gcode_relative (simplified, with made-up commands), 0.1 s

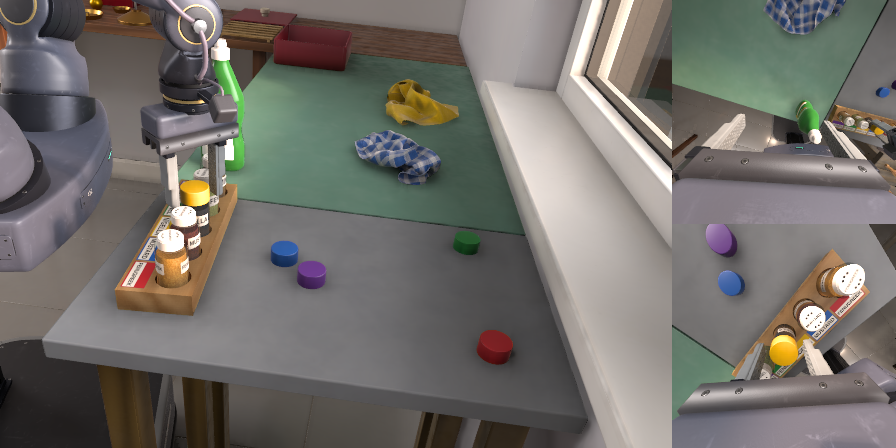R 345 -197 890, 0 0 -100, -82 -57 0, 54. L 451 157 1111, 0 0 -100, 0 -100 0, 110. Base. Camera 415 -882 1259, 15 84 -52, 99 -13 8

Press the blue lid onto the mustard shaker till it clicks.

T1 G91 G1 X-0.3 Y0.2 Z8.5
